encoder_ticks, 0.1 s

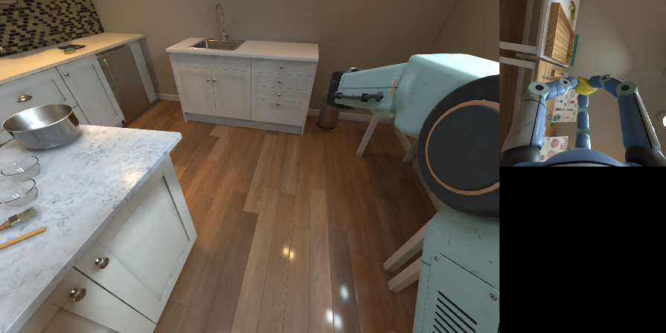R joints 7 15 86 -81 70 133, 532 -295 1203, 16 -96 -24, -38 -28 88, 23, tips 0 -18 146, 18 10 146, -17 10 146. Torso joints 191. Base. Head -6 42. Camera 60 202 1446, 73 -7 -67, -10 -100 0
2122,2222,3026,1122,2842,3566,23,0,-18,146,18,10,146,-17,10,146,191,0,0,2048,1985,2530

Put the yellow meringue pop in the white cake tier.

2123,2222,3025,1123,2842,3565,8,0,-14,144,5,4,140,-7,8,142,191,7,-7,2021,1985,2531
